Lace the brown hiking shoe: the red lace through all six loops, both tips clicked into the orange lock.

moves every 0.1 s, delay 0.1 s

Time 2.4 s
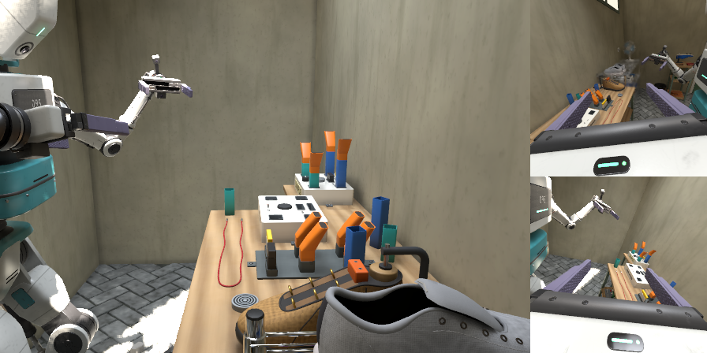C512 R421520436526518595595478479128e351561375 L425500569542515410410493457128e352549617

hold
B505500503
B518500511
B534501520
B543501525
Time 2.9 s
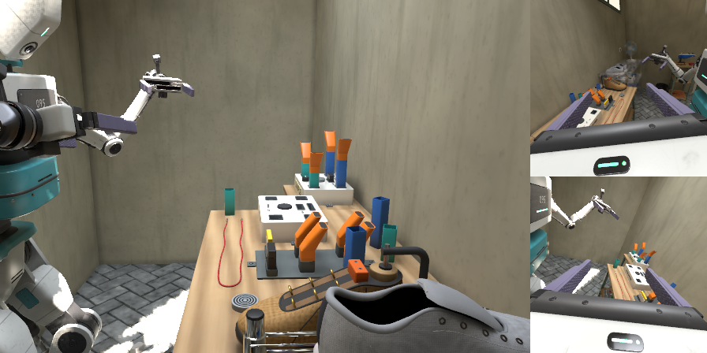C512 R429519440523518596596477481128e362561377 L429500573545515412411494454128e355549619

B542501524
B532500518
B516500509
hold
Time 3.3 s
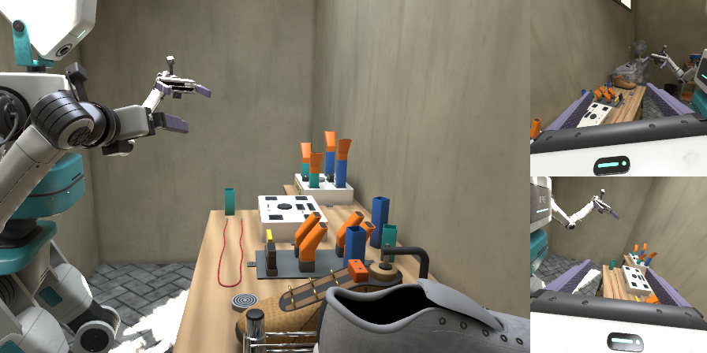C512 R447520449517518597597478487128e383561381 L440500581549515414414493449128e362549622

hold
hold
hold
hold
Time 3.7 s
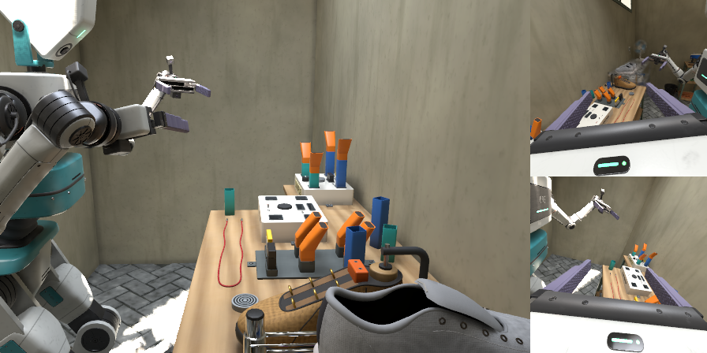C512 R446520448517518597597478487128e382561381 L439500581549515414414493449128e362549622

hold
R500501500 L500501500
R500506500e500506500 L500506500e500506500
R500514500e500514500 L500514500e500514500
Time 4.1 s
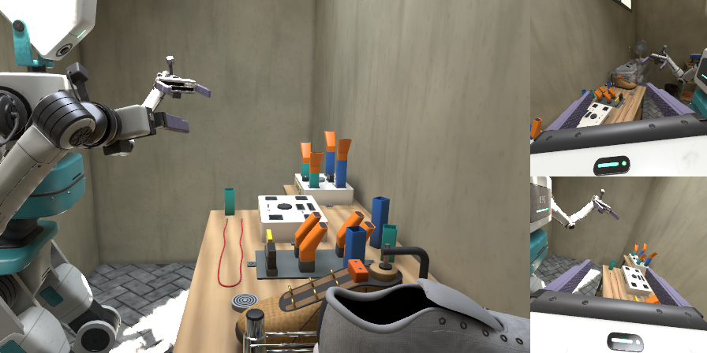C512 R446522448517518597597478487128e382562381 L439502581549515414414493449128e362550622

R500521500e499520501 L500521500e500520500
R500525500e498523502 L500525500e498524498
R500523500e499522501 L500523500e499522499
R500520500e500520500 L500520500e500520500
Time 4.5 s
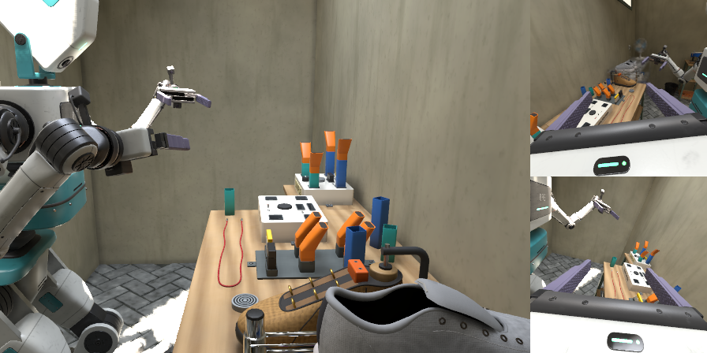C512 R446531448517518597597478487128e381572382 L439512581549515414414493449128e361560622

R500520500e500519500 L500520500e500519500
R500518500e501518499 L500518500e500518500
R500518500e501519499 L500518500e500519500
R500518500e501519499 L500518500e501519501
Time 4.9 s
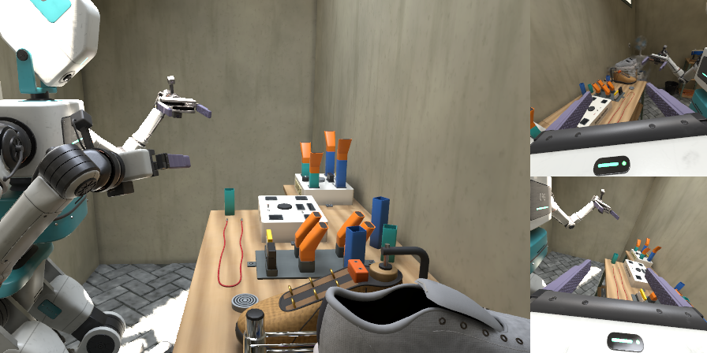C512 R446541448517518597597478487128e381581382 L439521581549515414414493449128e361568622

R500514500e503517497 L500514500e502516502
R500506500 L500506500
hold
hold
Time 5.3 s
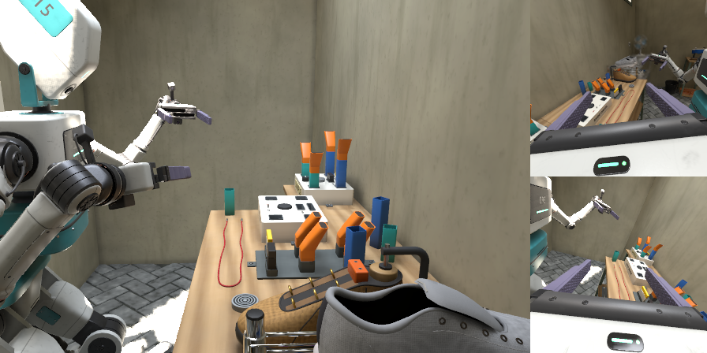C512 R446543448517518597597478487128e382585381 L439524581549515414414493449128e362572622

hold
hold
R508508519496499501487 L500501500
R515516538492498503474
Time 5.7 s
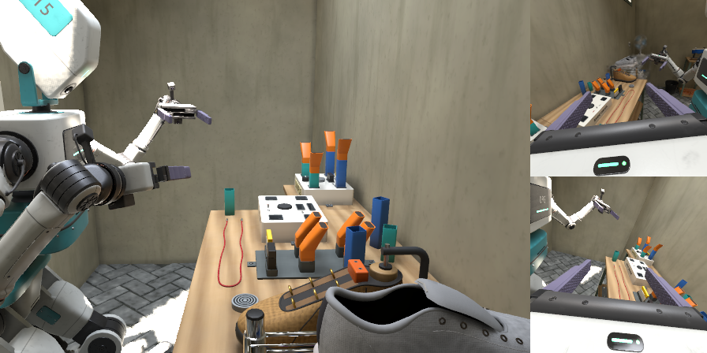C512 R447545452516520597597478488128e383584381 L439524581549515414414494449128e362572622

R518519544491498503500
R518518544491499503473
R518518543491499503500
R518518543491498503487e536486506
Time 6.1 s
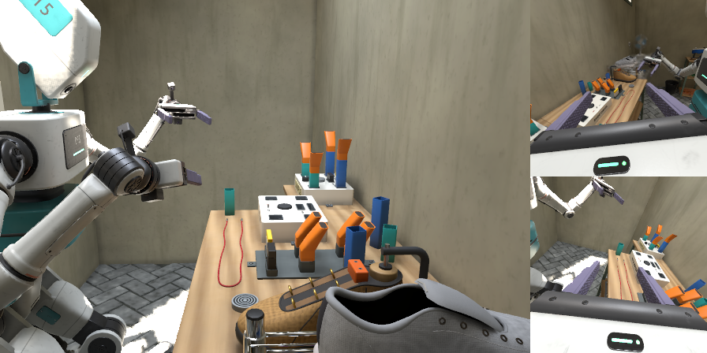C512 R455554474511536592598482495078e395575379 L439524581549515414414493449128e362572622

R518518543492499503500e540492516
R518518544492499503488e541496523
R518517544491499503500e542498530
R518517544491499503490
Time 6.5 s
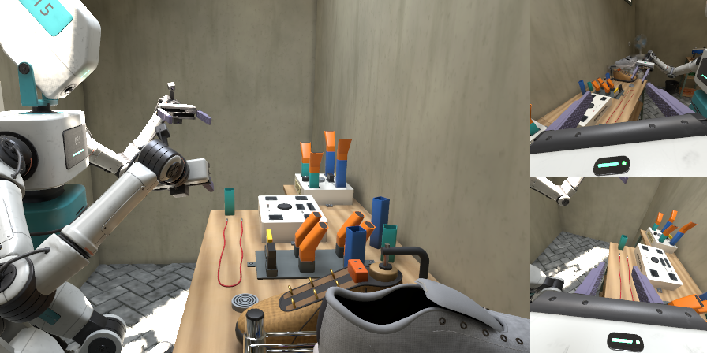C512 R462561491507547588599486499064e413573389 L439524581549515414414493449128e362572622

R517518543491498503500
R517518543492498503490
R518518543492499502500
R518518544491499502489
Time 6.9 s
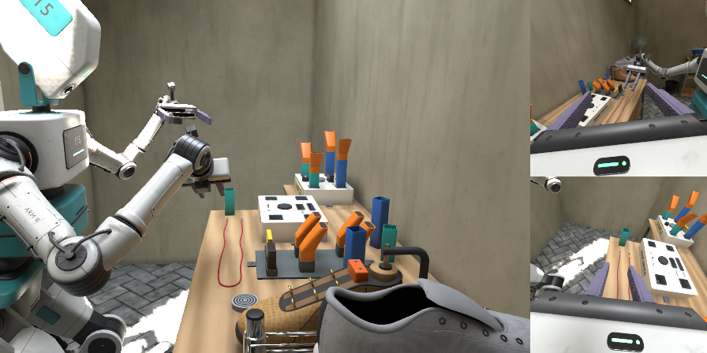C512 R469569510502558581599490504044e428571407 L439524581549515414414493449128e362572622

R518518544491499503500
R518518543492499503491
R517519540492499502500
R516521538492499502500
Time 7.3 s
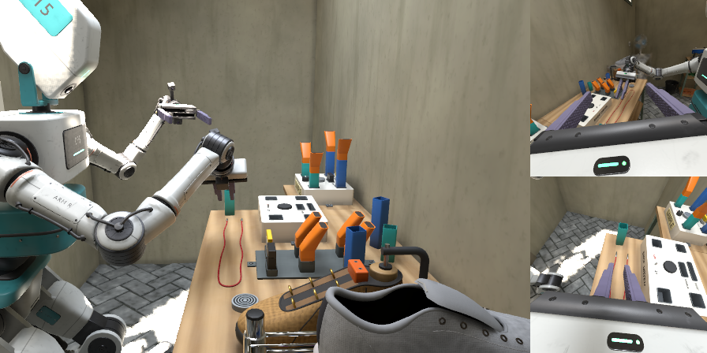C512 R476578531497570572600496508024e437565427 L439524581549515414414493449128e362572622

R514525534493499502500
R512529530494499501500
R511531527495500501500
R509529524496500501500
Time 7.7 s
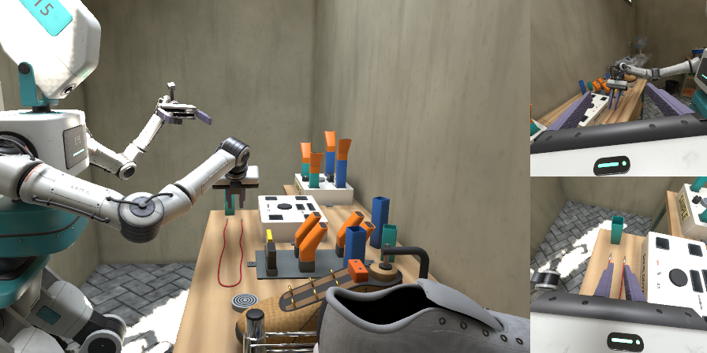C512 R481589543494575566599499510024e439562443 L439524581549515414414493449128e362572622

R506518514497500500500
R503506505
hold
R500501500500500500500
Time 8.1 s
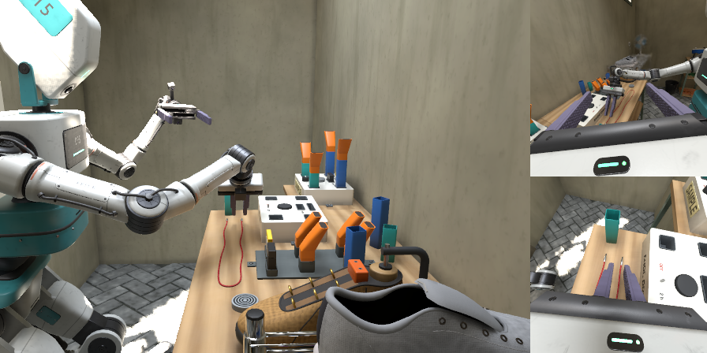C512 R482594547493577564599500510024e439561449 L439524581549515414414493449128e362572622

hold
R500500500
R500500500500500500496
R501501502500501500500
